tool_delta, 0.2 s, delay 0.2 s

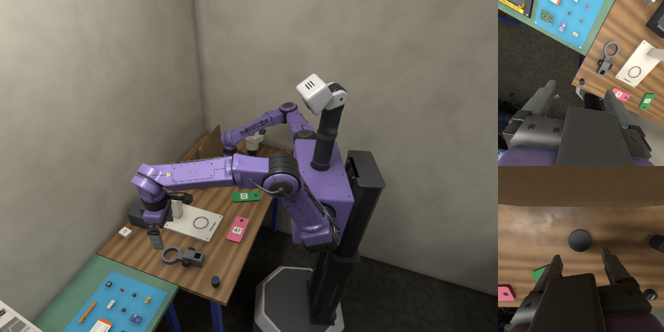R -89 1009 1195, -6 100 1, 16 0 99, 76. L -247 723 565, 0 100 0, 6 0 100, 94. Base. Camera 1084, 1 63 77, 100 -2 0

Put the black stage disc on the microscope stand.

R501500511500501500500 L500500500 B500500500
